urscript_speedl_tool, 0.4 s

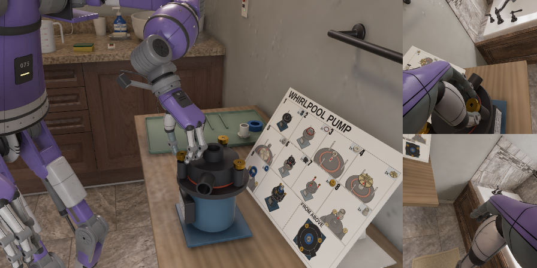R -287 374 401, 0 100 0, 89 0 -45, 96, tips 15 -12 123, 21 106 124, 4 106 125, -13 107 122. L -37 391 675, -1 100 0, -76 -1 65, 27, tips 15 -25 124, 24 -67 125, 6 -67 125, -10 -43 56. Base. Camera 596, 0 45 89, 100 -1 0

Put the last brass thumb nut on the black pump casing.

speedl(in_tool([0.000, 0.000, 0.000, 0.00, 0.00, 0.00]), a=5) # right
rq_move(0) # right
set_thumb([0.000, 0.000, 0.000]) # right
set_index([0.000, 0.000, 0.000]) # right
set_middle([0.000, 0.000, 0.000]) # right
set_ring([0.000, 0.000, 0.000]) # right
speedl(in_tool([-0.002, 0.002, -0.002, -0.01, -0.01, -2.08]), a=5) # left
rq_move(184) # left
set_thumb([0.000, 0.000, 0.000]) # left
set_index([0.000, 0.000, 0.000]) # left
set_middle([0.000, 0.000, 0.000]) # left
set_ring([0.000, 0.003, 0.007]) # left
set_base([0.000, 0.000, 0.000])
